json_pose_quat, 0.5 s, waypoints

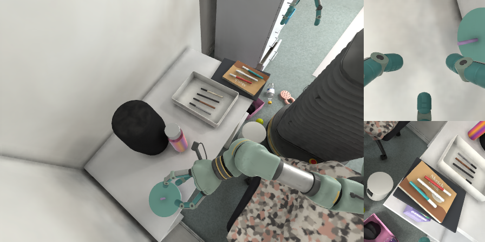R 463 -23 983, -13 80 -59, 98 19 4, 142, tips 0 -82 147, 71 41 147, -71 41 147. L 471 839 1002, 50 75 -44, 19 -58 -79, 54, tips 0 35 147, 30 -18 147, -30 -18 147. Camera 387 789 1541, 34 -24 -91, -80 -59 -14
{"right": {"position": [0.463, -0.023, 0.983], "rotation": [0.338, -0.560, -0.692, -0.305], "gripper": 0.142, "thumb": [0.000, -0.082, 0.147], "index": [0.071, 0.041, 0.147], "middle": [-0.071, 0.041, 0.147]}, "left": {"position": [0.471, 0.839, 1.002], "rotation": [0.455, -0.847, 0.037, -0.273], "gripper": 0.054, "thumb": [0.000, 0.035, 0.147], "index": [0.030, -0.018, 0.147], "middle": [-0.030, -0.018, 0.147]}}

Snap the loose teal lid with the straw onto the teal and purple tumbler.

{"right": {"rotation": [0.338, -0.560, -0.692, -0.304]}, "left": {"position": [0.471, 0.837, 1.002], "gripper": 0.055, "thumb": [0.000, 0.036, 0.146]}}
